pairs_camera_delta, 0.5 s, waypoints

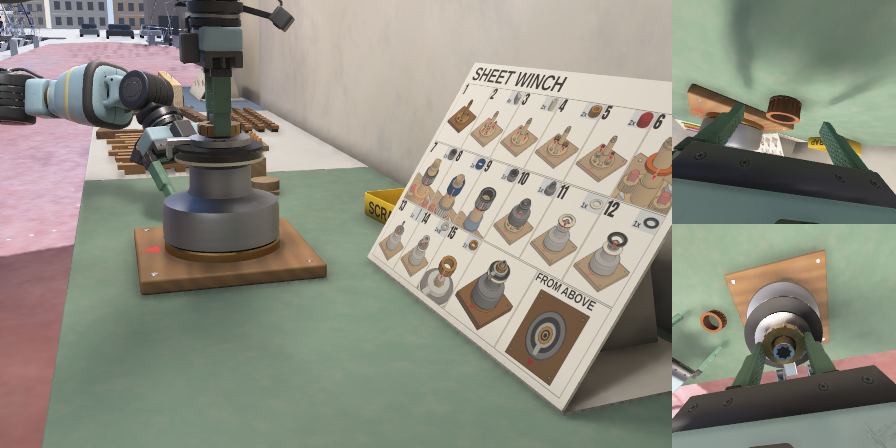R -153 -132 906, -2 96 27, 32 26 -91, 52. L -223 -56 1148, 51 82 -27, 68 -19 71, 105. Base. Camera 1110, 1 -96 -27

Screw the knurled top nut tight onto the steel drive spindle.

R: position x=+2 y=+2 z=+1 rotation rx=-0.8 ry=+60.2 rz=+17.2 grip=-10 | L: position x=+1 y=-1 z=+1 rotation rx=-0.1 ry=+0.2 rz=-0.1 | base forward=+0 left=+0 turn_left=+0.0
